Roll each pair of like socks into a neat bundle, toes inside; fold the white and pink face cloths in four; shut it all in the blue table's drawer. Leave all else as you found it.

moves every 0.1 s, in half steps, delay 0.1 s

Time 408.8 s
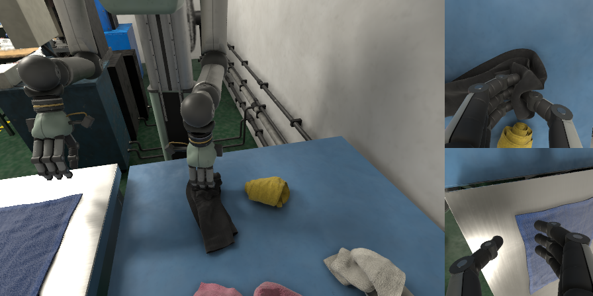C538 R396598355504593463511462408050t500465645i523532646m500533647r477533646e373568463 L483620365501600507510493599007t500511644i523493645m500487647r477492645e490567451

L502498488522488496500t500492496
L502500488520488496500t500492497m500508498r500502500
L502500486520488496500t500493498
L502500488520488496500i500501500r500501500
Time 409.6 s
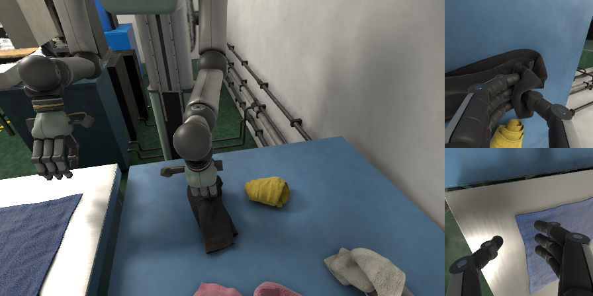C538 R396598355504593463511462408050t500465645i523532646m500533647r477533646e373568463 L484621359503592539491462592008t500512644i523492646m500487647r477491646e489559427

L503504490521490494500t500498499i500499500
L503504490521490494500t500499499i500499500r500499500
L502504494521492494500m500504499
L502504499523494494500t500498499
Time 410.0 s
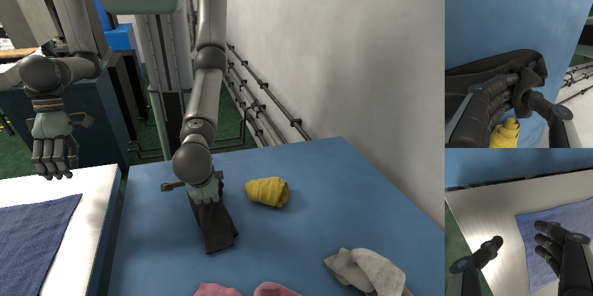C538 R396598355504593463511462408050t500465645i523532646m500533647r477533646e373568463 L484622357503584553483448584009t500514645i523491646m500488647r477490646e489552415

L502506501522496496500t500495499i500501500m500505499r500502500
L502504501520496496500t500493497i500502499m500506498r500503499
L501502502513498498500
Lt500494498i500501500m500505498r500501499
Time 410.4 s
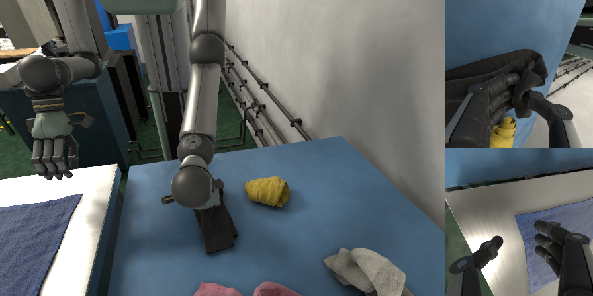C538 R396598355504593463511462408050t500465645i523532646m500533647r477533646e373568463 L485623357504576565479437575007t500513645i523492645m500488647r477491646e488541401

Lt500496499
Lm500504499
hold
Lt500496499r500500501
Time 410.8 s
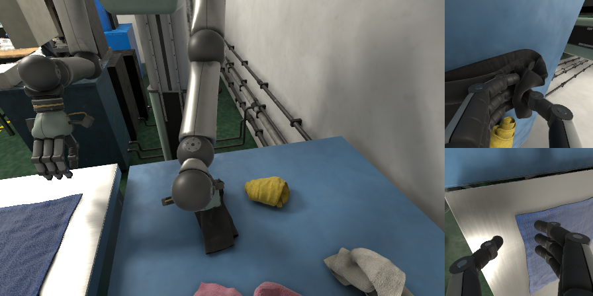C538 R396598356504593463511462408050t500465645i523532646m500533647r477533646e373568463 L485623357504576565479437574008t500513645i523492646m500488647r477491646e488540401

L499496504t500497499i500499500m500504499
L500496506t500498499
L500496506
Lm500503499
hold
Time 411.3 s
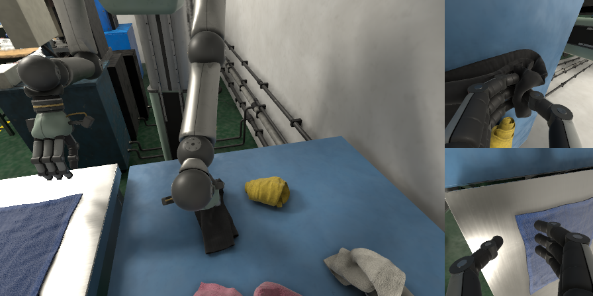C538 R396598355504593463511462408050t500465645i523532646m500533647r477533646e373568463 L485623358504576565479437574008t500514645i523491646m500488648r477490647e488541402

hold
L499498502488496498500t500499500i500498501m500501499r500498500
L500498500478494497500t500507500i500490501m500493499r500491500
L502498501477496499500t500516500i500483501m500485499r500484500
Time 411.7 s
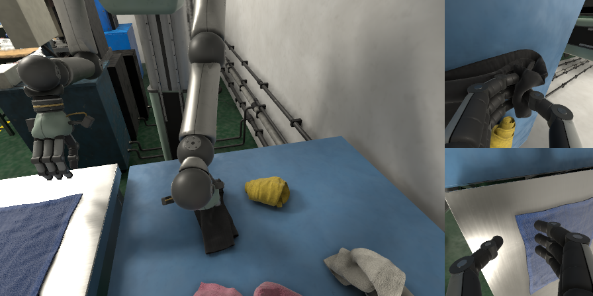C538 R396598355504593463511462408050t500465645i523532646m500533647r477533646e373568463 L485623357503579561477441578009t500514645i523490646m500487647r477489647e489548409

L503498497479498502500t500519500i500480500m500482500r500480500
L502502492481500500500m500485500
L502502492485500500500
L503500490485500502500
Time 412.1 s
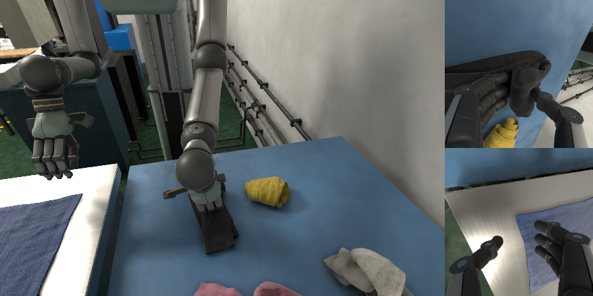C538 R396598356504593463511462408050t500465645i523532646m500533647r477533646e373568463 L485624355503587548476454585043t500531646i523471647m500470647r477470647e489553416

L502500492483500501500i500498500
L502500492483500501500i500498500
L504500495483500501500
L504498493483500501500i500499500
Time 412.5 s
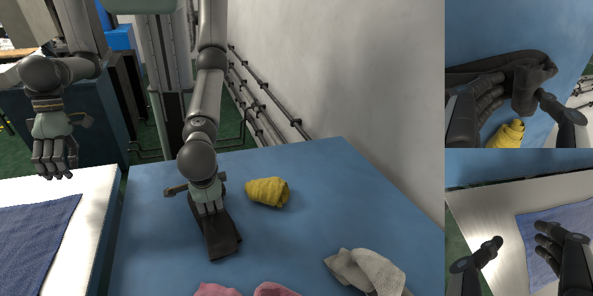C538 R396598355504593463511462408050t500465645i523532646m500533647r477533646e373568463 L486624353501593537477464590048t500534645i523469647m500468647r477468647e490556422

L503500490485500500500
L503500490487500500500
L502498492487500500500
L502498492487500500500
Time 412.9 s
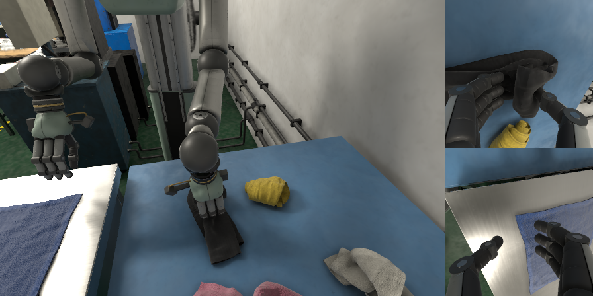C538 R396598355504593463511462408050t500465645i523532646m500533647r477533646e373568463 L487624350501596527477474594049t500534645i523468647m500468647r477468647e491559425

L502500492489500501500
L502500494492500500500
L501496496
L501484498
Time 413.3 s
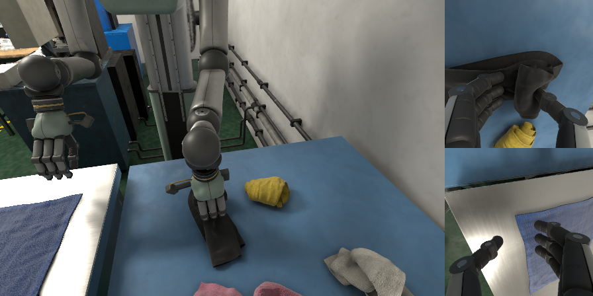C538 R396598356504593463511462408050t500465645i523532646m500533647r477533646e373568463 L487624348501598520477480595049t500534645i523468647m500468647r477468647e491559427

L501470498
L501462498
L501458498
L501458496
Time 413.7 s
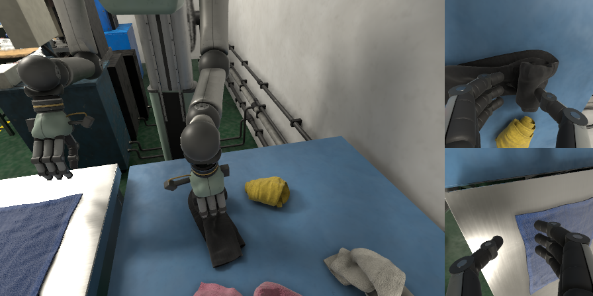C538 R396598355504593463511462408050t500465645i523532646m500533647r477533646e373568463 L487618347501598520477481595049t500534645i523468647m500468647r477468647e491559426

L501460496
L500474500
hold
hold
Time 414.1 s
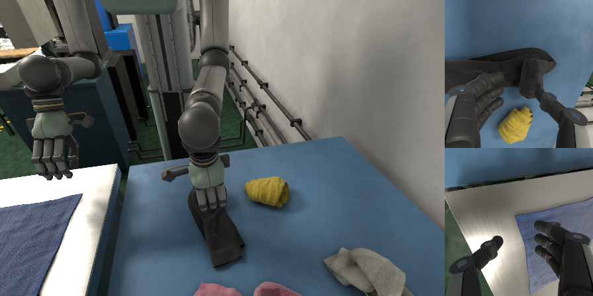C538 R396598355504593463511462408050t500465645i523532646m500533647r477533646e373568463 L488612347501598520477481595049t500534645i523468647m500468647r477468647e492559426

hold
hold
hold
L500500500
hold
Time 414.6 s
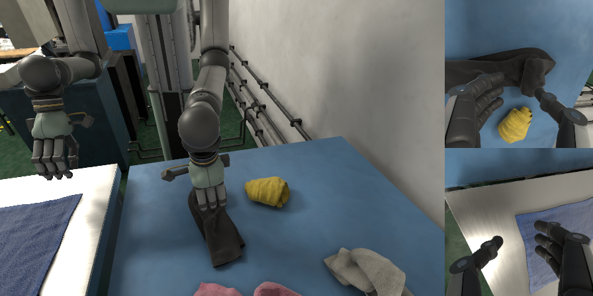C538 R396598355504593463511462408050t500465645i523532646m500533647r477533646e373568463 L488612346501598520477480595049t500534645i523468647m500468647r477468647e492559425

hold
L499498502
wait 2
L497502522487502502500t500501500i500498500m500499500r500499500
L498508541477506501500r500498500
L499510552474506503500
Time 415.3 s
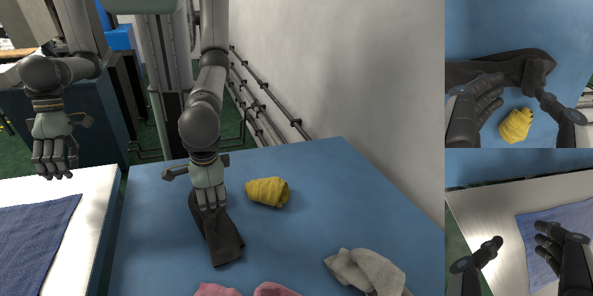C538 R396598355504593463511463408050t500465645i523532646m500533647r477533646e373568463 L487613349501599514478486597049t500534645i523468647m500468647r477468647e492562434

L499508552472506502500m500499500r500499500
L497508549472506502500
L497510545475506501500
L496518532475504501500
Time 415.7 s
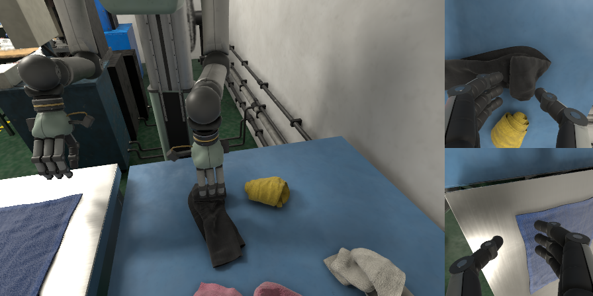C538 R396598356504593463511462408050t500465645i523532646m500533647r477533646e373568463 L487615359500600494483506598050t500535645i523467647m500467647r477467647e492567455

L498524520472502502500
L498526512472500502500
L498528512475500501500
L500536508483500501500
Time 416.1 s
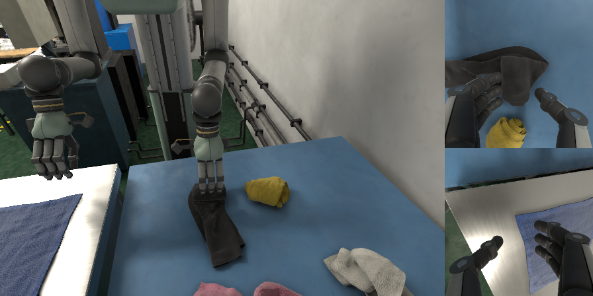C538 R396598355504593463511462408050t500465645i523532646m500533647r477533646e373568463 L487620362499597474484525595050t500535645i523467647m500467647r477467647e492568469

L499540504
L499526502498500499500
hold
hold
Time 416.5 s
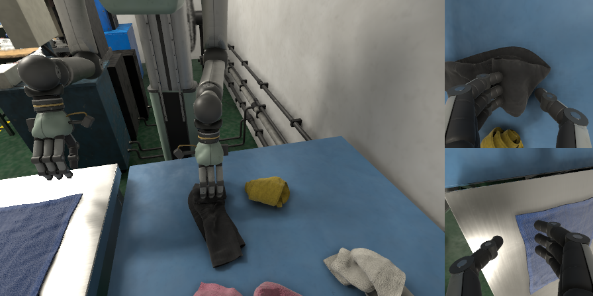C538 R396598355504593463511462408050t500465645i523532646m500533647r477533646e373568463 L486626363498595469484530594050t500535645i523467647m500467647r477467647e491568471

hold
Lt500501499
Lt500496500i500503500m500504500r500504500
L500500500498500499500t500493500i500507500m500507500r500507500
L501500496496500501500t500489500i500510500m500510500r500510500
L501500496494500500500t500488500i500512500m500512500r500512500
L501500496494500500500t500488500i500512500m500512500r500512500
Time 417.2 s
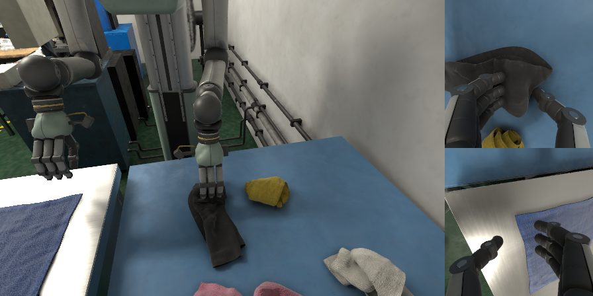C538 R396598355504593463511462408050t500465645i523532646m500533647r477533646e373568463 L487627362498594467484532593036t500527645i523473647m500474647r477474647e491568472

L501500496494500500500t500488500i500512500m500513500r500513500
L501500496491500501500t500496500i500502500m500502500r500502500
L501500498489500501500t500490496i500505498m500506498r500506498
L501500498489500501500t500481492i500510497m500511496r500511496
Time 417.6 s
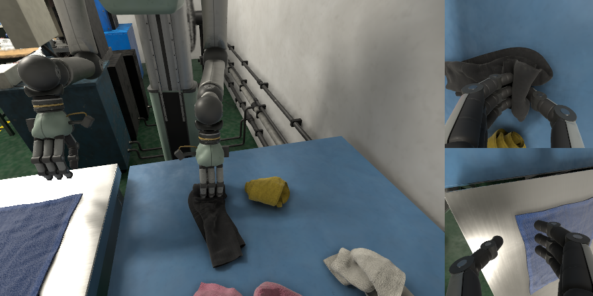C538 R396598355504593463511462408050t500465645i523532646m500533647r477533646e373568463 L487627361498592462483537591017t500518645i523483647m500484647r477484647e490568474

L501498496489500501500t500476488i500514495m500515495r500515495e505498510
L501500496487500500500t500480490r500512496
L501502496485500500500i500509497
L501502498483500501500
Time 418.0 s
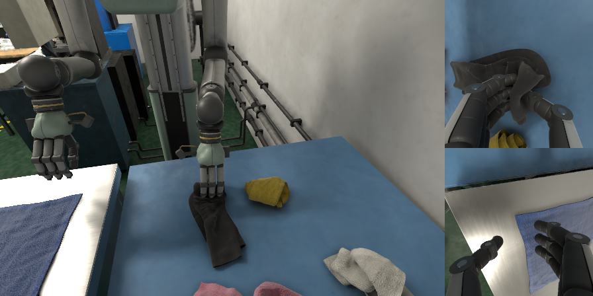C538 R396598355504593463511462408050t500465645i523532646m500533647r477533646e373568463 L487627360498589454483545588007t500510642i523490645m500486646r477491645e491567477

L501500498481500500500m500514495r500508497
L501500498479500502500
L501500496474500503500
L501502498479500502500
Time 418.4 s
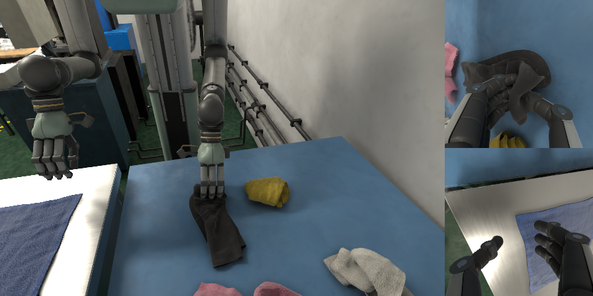C538 R396598356504593463511462408050t500465645i523532646m500533647r477533646e373568463 L487627358497581441483558580007t500510642i523490645m500485647r477491645e491566483

hold
L499500502496500499500
hold
hold
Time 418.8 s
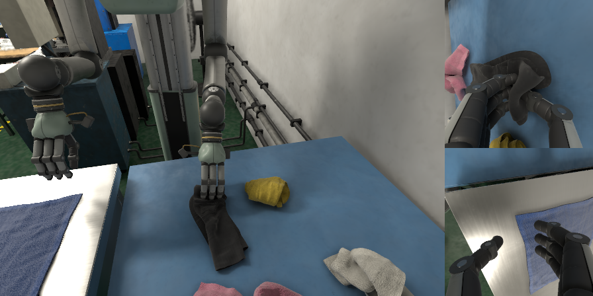C538 R396598355504593463511462408050t500465645i523532646m500533647r477533646e373568463 L487627358497576435483563575007t500509642i523490645m500485647r477491645e491566485

hold
hold
L499496510506500500500
L498492520510500501500
L497490524513500500500
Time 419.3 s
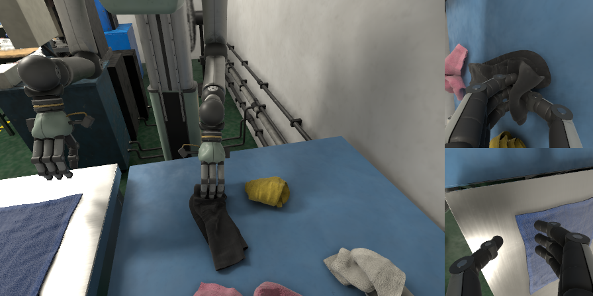C538 R396598355504593463511462408050t500465645i523532646m500533647r477533646e373568463 L487627360497579438483560578007t500509642i523490645m500485647r477491645e491566485

L497492524513500500500
L497492524513500500500
L499492525515500498500
L497492524519500500500
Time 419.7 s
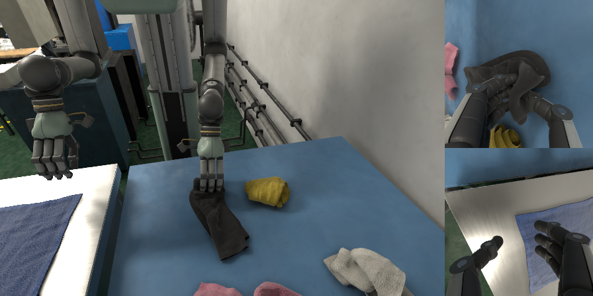C538 R396598356504593463511462408050t500465645i523532646m500533647r477533646e373568463 L487625365497585447483552584007t500509642i523490645m500485647r477491645e491565486

L497492522519500500500t500483492
L497492522519500500500
L498490520521500498500
L498490514523500499500
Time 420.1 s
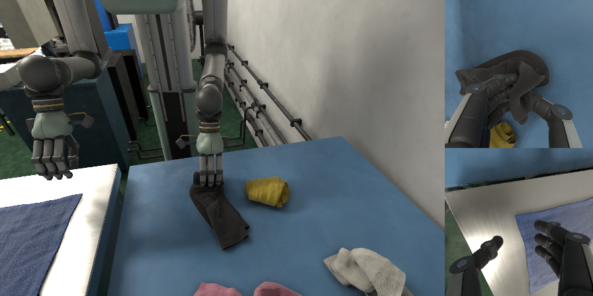C538 R396598355504593463511462408050t500465645i523532646m500533647r477533646e373568463 L486624370498592460483539590007t500509643i523490645m500485647r477492645e492566484

L498488506523500499500
L501488498523500499500t500484492m500513495
L499488496525500499500t500485492i500507497r500506497
L498488493525500499500t500485493m500513496r500506498
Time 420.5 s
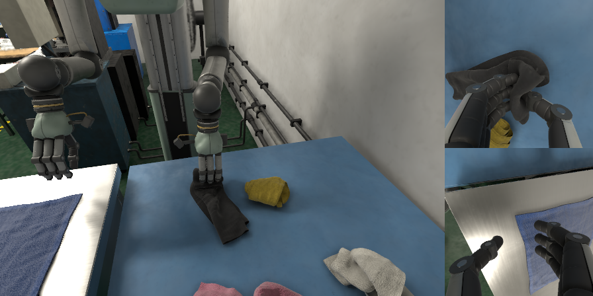C538 R396598355504593463511462408050t500465645i523532646m500533647r477533646e373568463 L486622370499597477484523596007t500510643i523490645m500485647r477492645e492567474

L499488491526500497500t500486493
L501492490526500497500m500512496
L500494487525500499500i500506498
L500494485523500499500t500486494r500505498
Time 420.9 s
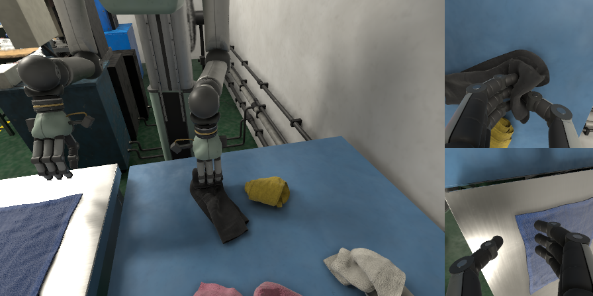C538 R396598355504593463511462408050t500465645i523532646m500533647r477533646e373568463 L486620368500600496484504599007t500510643i523490645m500486647r477492645e493568461

L501494484523500499500t500487494
L500496485525500499500m500511496
L498496485525500499500t500488494i500505498
L499498483526500497500r500504499
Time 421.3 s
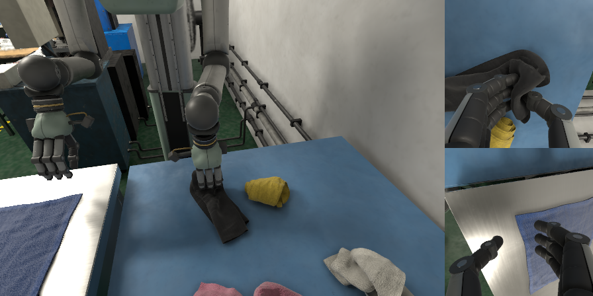C538 R396598355504593463511462408050t500465645i523532646m500533647r477533646e373568463 L486620365500599514484486598007t500510643i523491645m500486647r477492645e492566447

L501500484524500497500t500489495m500510497
L501500484523500499500i500504499
L501500484523500499500
L501502484525500499500t500490495
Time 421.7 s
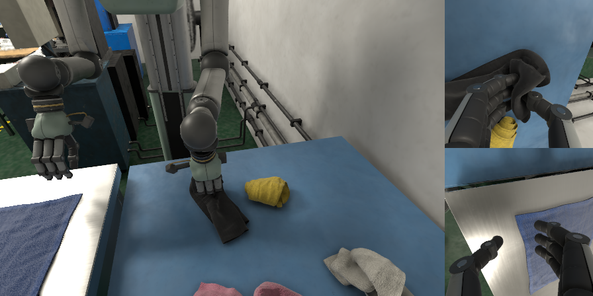C538 R396598355504593463511462408050t500465645i523532646m500533647r477533646e373568463 L486620361502595532484469594007t500511644i523490645m500486647r477492645e491562433

L500504485523500499500m500509497
L500504487523500499500t500490496r500503499
L499504489523500499500t500491496i500503499
L500504492523500499500r500502499
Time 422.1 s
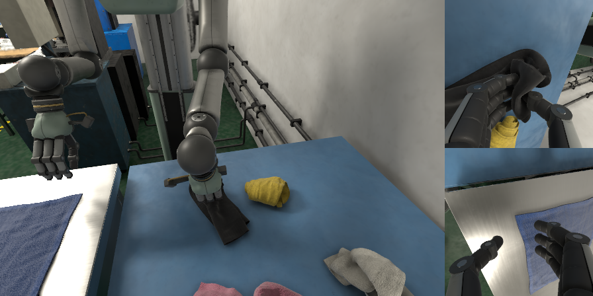C538 R396598355504593463511462408050t500465645i523532646m500533647r477533646e373568463 L486621358503587549483452586008t500511644i523491645m500486647r477492646e490555419

L499504496524500497500t500491496m500508498
L499504496524500497500
L499504498521500498500t500492497
L499500502513500500500i500502499m500507498r500502499
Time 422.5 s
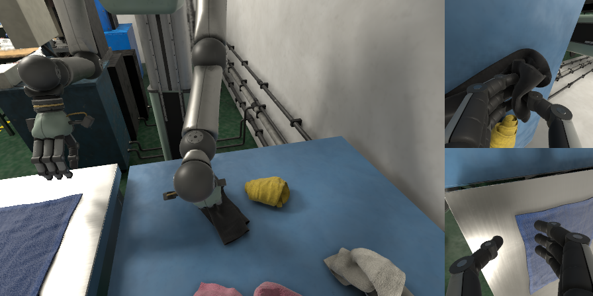C538 R396598355504593463511462408050t500465645i523532646m500533647r477533646e373568463 L486623357504577564482438576008t500511644i523491646m500487647r477491646e489542403

hold
L500498506500500500500t500492497
Lt500493497
hold
